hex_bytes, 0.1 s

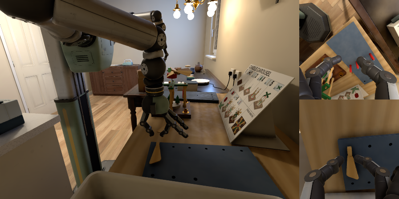R 12 285 477, 2 100 4, 99 -1 -17, 19, tips 0 -20 145, 23 103 129, 0 18 147, -23 99 132. L 90 88 1206, 1 100 0, 84 -1 54, 30, tips 0 25 145, 23 -102 129, 0 -23 147, -23 -101 130. Base. Camera 371, -2 32 95, 100 5 0

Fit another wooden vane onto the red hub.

7DF8078367FC7F97E7D4E800800800800800800800800800800800800800800800800800800C32800800800800800800800800800800800800800800800
